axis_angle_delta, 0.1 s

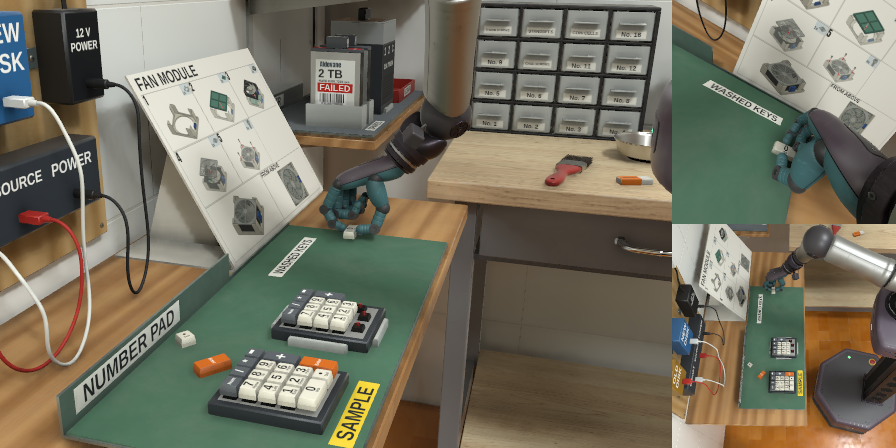R 587 -157 13, 4 22 -97, 97 21 9, 6, tips 18 31 106, 18 60 108, 6 43 71, -10 40 63, -21 40 57. Base. Camera 106 791 398, 44 -83 -33, -88 -47 1

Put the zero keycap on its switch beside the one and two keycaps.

position: -1.5 2.7 3.3; gripper: 0.4; thumb: 0.0 0.1 -0.1; index: 0.0 -0.2 -0.1; middle: 0.0 0.0 0.0; ring: 0.0 0.0 0.0; little: 0.1 0.1 0.0
base: 0.0 0.0 0.0
